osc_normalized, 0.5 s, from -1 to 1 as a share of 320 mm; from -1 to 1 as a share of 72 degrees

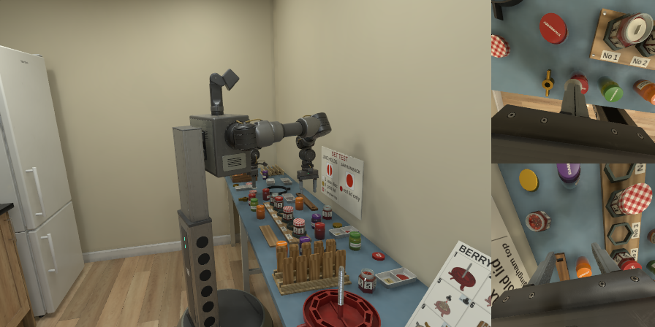R 527 -110 152, -2 -7 -100, -97 26 0, 68. L 365 239 126, 0 0 -100, -35 -94 0, 0. Base. Camera -492 -1348 692, 44 87 -22, 89 -46 -5

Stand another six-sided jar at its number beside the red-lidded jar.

[0.177, -0.238, -0.119, -0.035, 0.002, 0.348, -0.24, 0.000, 0.000, 0.000, 0.000, 0.000, 0.000, 0.99, 0.000, 0.000, 0.000]
